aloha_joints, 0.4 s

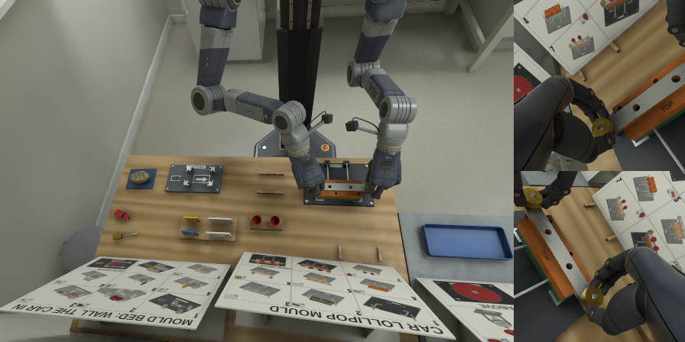R joints 20 33 -73 95 14 -71 31, 459 37 891, 0 1 -100, 88 48 1, 19, tips 14 29 124, 23 65 125, 7 63 124, -10 44 55, -22 42 50. L joints 14 3 -9 109 7 -75 -10, 459 209 889, 0 0 -100, -100 9 0, 19, tips 18 -29 124, 23 -63 125, 6 -64 125, -11 -43 56, -22 -42 51. Torso joints 647. Base. Camera 805 -30 1647, -45 -12 -88, -7 99 -10
[0.239, 0.050, -0.152, 1.902, 0.115, -1.311, -0.167, 0.20, 0.018, -0.029, 0.124, 0.023, -0.063, 0.125, 0.006, -0.064, 0.125, -0.011, -0.043, 0.056, -0.022, -0.042, 0.051, 0.351, 0.575, -1.279, 1.658, 0.241, -1.232, 0.537, 0.20, 0.014, 0.029, 0.124, 0.023, 0.065, 0.125, 0.007, 0.063, 0.124, -0.010, 0.044, 0.055, -0.022, 0.042, 0.050, 0.647, 0.000, 0.000, 0.000]

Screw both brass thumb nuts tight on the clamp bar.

[0.263, 0.066, -0.132, 1.891, 0.201, -1.332, -0.293, 0.04, 0.006, -0.057, 0.112, 0.022, -0.052, 0.121, 0.006, -0.051, 0.120, -0.011, -0.043, 0.055, -0.022, -0.042, 0.051, 0.329, 0.581, -1.270, 1.652, 0.228, -1.250, 0.563, 0.04, 0.024, 0.059, 0.111, 0.021, 0.048, 0.119, 0.006, 0.052, 0.120, -0.010, 0.044, 0.055, -0.022, 0.042, 0.050, 0.647, 0.000, 0.000, 0.000]
